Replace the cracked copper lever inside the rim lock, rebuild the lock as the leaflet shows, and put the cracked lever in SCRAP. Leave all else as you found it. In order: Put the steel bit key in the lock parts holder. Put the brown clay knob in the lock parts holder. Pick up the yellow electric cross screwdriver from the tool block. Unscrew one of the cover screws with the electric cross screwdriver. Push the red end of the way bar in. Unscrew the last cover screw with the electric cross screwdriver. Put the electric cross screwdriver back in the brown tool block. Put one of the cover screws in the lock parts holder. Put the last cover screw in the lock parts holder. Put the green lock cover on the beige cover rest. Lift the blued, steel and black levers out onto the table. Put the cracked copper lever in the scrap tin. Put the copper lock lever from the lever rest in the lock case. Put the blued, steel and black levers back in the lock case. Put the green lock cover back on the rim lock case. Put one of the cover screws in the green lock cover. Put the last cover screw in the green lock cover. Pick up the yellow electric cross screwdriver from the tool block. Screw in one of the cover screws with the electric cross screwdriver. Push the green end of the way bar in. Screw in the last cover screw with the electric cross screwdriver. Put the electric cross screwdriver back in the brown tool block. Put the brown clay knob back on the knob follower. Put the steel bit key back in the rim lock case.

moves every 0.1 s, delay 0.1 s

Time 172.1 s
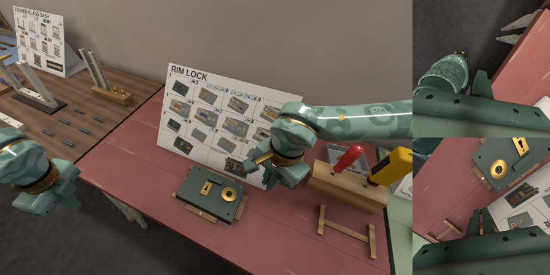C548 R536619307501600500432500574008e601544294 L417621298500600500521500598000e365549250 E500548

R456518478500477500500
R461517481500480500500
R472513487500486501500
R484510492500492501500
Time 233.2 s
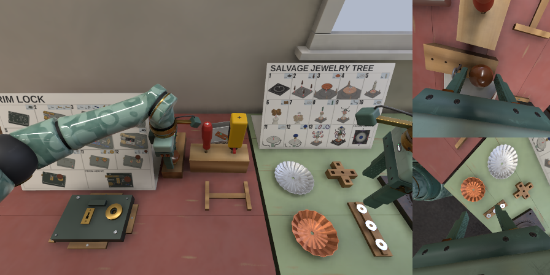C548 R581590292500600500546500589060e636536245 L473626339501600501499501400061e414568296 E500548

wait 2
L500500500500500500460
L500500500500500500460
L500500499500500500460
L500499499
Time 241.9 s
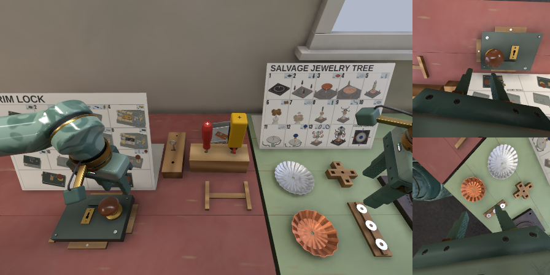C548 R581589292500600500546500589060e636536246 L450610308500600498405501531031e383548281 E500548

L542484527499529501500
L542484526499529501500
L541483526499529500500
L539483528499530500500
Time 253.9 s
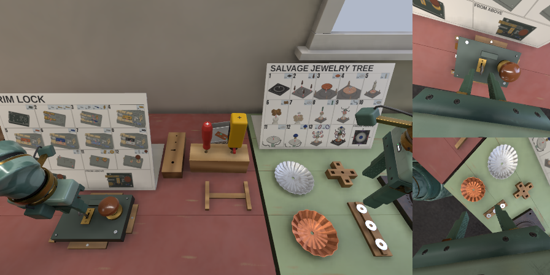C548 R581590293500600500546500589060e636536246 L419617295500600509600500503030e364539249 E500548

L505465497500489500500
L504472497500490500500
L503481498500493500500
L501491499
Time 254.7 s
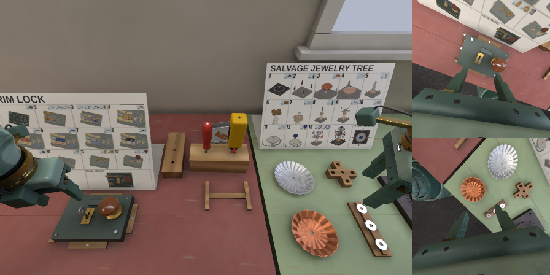C548 R581590292500600500546500589060e636536246 L421602294499600509598500518060e364537247 E500548

hold
hold
hold
hold
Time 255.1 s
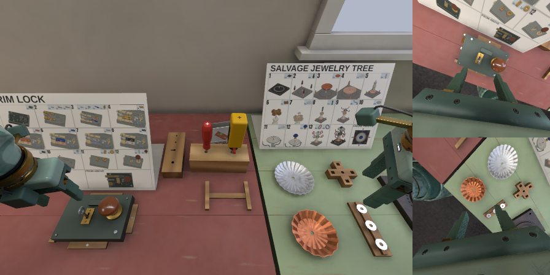C548 R581590293500600500546500589060e636536246 L421602294499600509598500518060e364537247 E500548

hold
hold
hold
hold
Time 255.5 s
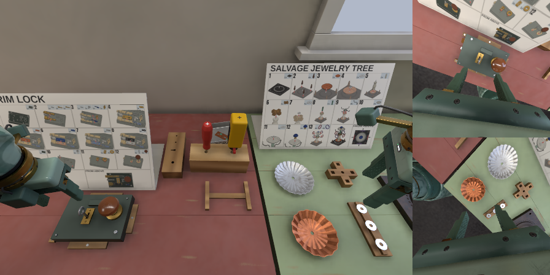C548 R581590293500600500546500589060e636536246 L421602294499600509598500518060e364537247 E500548

done
